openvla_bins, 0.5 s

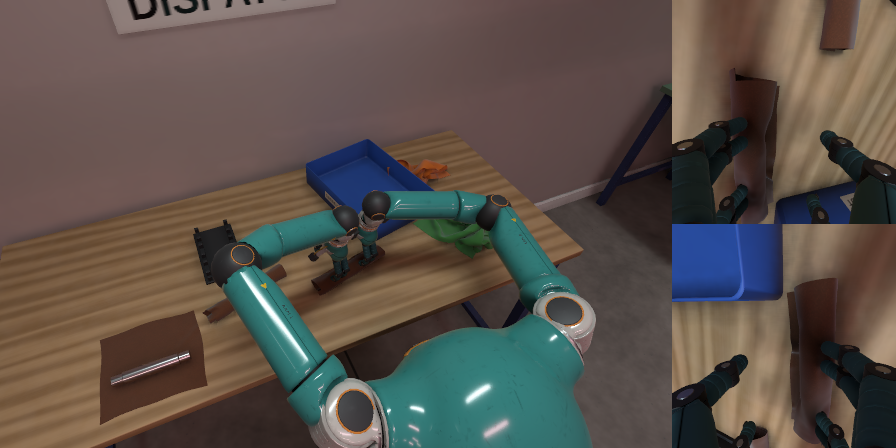R 56 68 1213, -19 49 85, 57 76 -31, 80, tips 0 -49 145, 12 48 147, -12 48 147. L -25 107 1170, -19 49 85, -58 -76 31, 80, tips 0 49 146, 12 -48 147, -12 -48 146. Base. Camera 977, 1 -69 -72

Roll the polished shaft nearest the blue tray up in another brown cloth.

123 121 131 129 127 129 161 128 128 128 128 128 128 128 128 128 122 121 131 129 127 129 162 128 128 128 128 128 128 128 128 128 128 128 128
